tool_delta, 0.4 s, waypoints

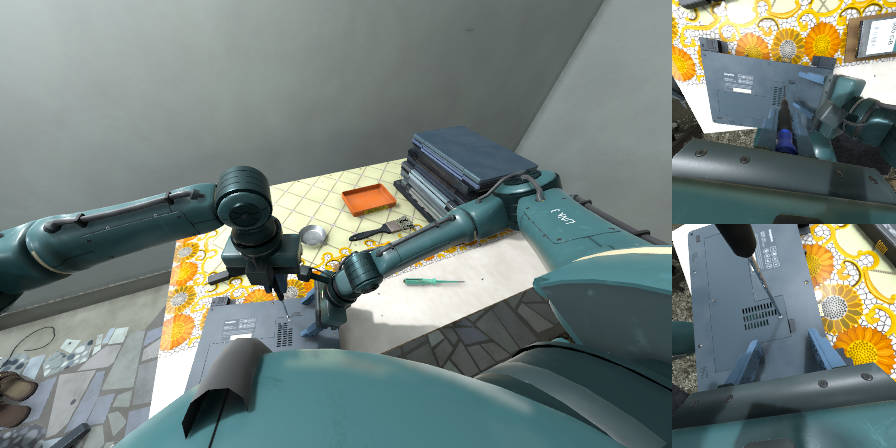R -69 535 227, -57 82 -5, -10 -1 99, 66. L -112 382 220, 0 100 0, 100 0 1, 17. Base. Head -20 45. Camera 574, 0 71 71, 100 0 0

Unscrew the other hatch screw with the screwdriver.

R499500502499500500501 L502497500500500612483 B500500500
